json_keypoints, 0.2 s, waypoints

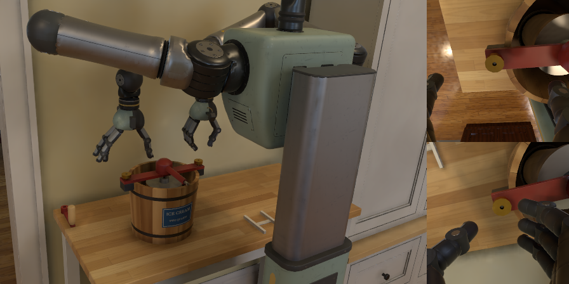R 383 33 289, 0 1 -100, 15 99 1, 44, tips 0 -32 145, 23 30 147, 0 30 146, -23 29 147. L 381 294 290, 0 2 -100, -16 -99 -2, 119, tips 0 68 147, 23 -92 137, 0 -69 148, -23 -91 138. Base. Camera -790 783 806, 78 -53 -35, -54 -84 6
{"right": {"points": [382.6, 32.8, 409.0, 377.7, 1.8, 288.8, 387.6, 65.1, 289.1], "thumb": [0.0, -31.6, 144.6], "index": [23.0, 30.1, 146.6], "middle": [0.0, 30.1, 146.4], "ring": [-23.0, 29.3, 146.8]}, "left": {"points": [381.2, 291.8, 410.0, 370.3, 225.1, 289.0, 391.9, 362.2, 291.1], "thumb": [0.0, 68.0, 147.5], "index": [23.0, -92.3, 136.9], "middle": [0.0, -68.6, 147.9], "ring": [-23.0, -90.7, 138.2]}, "base": [0.0, 0.0, 0.000]}

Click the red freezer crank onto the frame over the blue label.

{"right": {"points": [382.5, 32.8, 409.0, 377.6, 1.8, 288.8, 387.5, 65.1, 289.1], "thumb": [0.0, -31.3, 144.3], "index": [23.0, 30.2, 146.6], "middle": [0.0, 29.8, 146.3], "ring": [-23.0, 29.0, 146.3]}, "left": {"points": [381.0, 291.7, 410.1, 369.5, 221.5, 289.0, 392.3, 365.8, 291.3], "thumb": [0.0, 76.0, 145.5], "index": [23.0, -101.3, 129.9], "middle": [0.0, -74.2, 147.0], "ring": [-23.0, -102.7, 129.2]}}
